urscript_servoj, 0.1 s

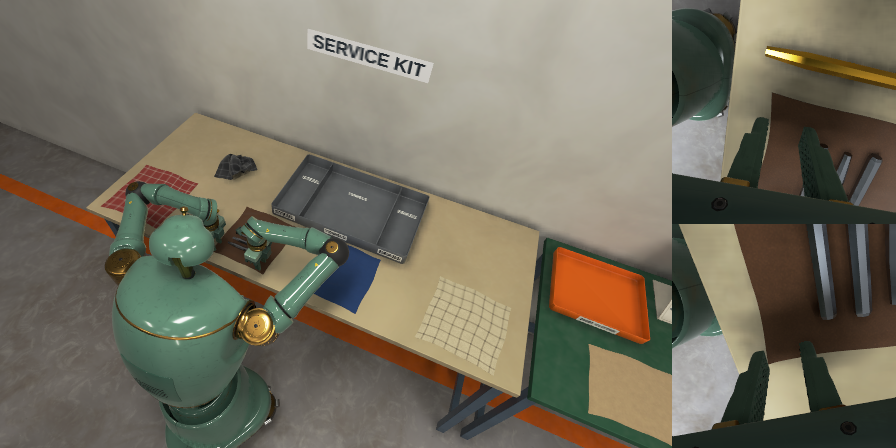R joints 129 27 -100 125 -103 95 -22, 405 -72 40, 0 0 -100, 100 -2 0, 28. L joints 109 37 -78 131 141 -123 45, 407 125 44, 1 1 -100, 100 -2 0, 28. Torso joints 157. Base. Camera -242 -561 1287, 59 19 -78, 38 -92 7
servoj([2.2547, 0.4688, -1.7376, 2.1900, -1.7997, 1.6663, -0.3850]) # right
rq_move(189) # right
servoj([1.9067, 0.6544, -1.3673, 2.2786, 2.4670, -2.1518, 0.7887]) # left
rq_move(189) # left
set_torso([0.157])
set_base([0.000, 0.000, 0.0000])

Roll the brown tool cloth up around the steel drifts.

servoj([2.2479, 0.4729, -1.7426, 2.2052, -1.8041, 1.6626, -0.3730]) # right
servoj([1.8882, 0.6407, -1.3712, 2.2811, 2.4361, -2.1411, 0.7946]) # left
set_base([0.000, 0.000, -0.0001])
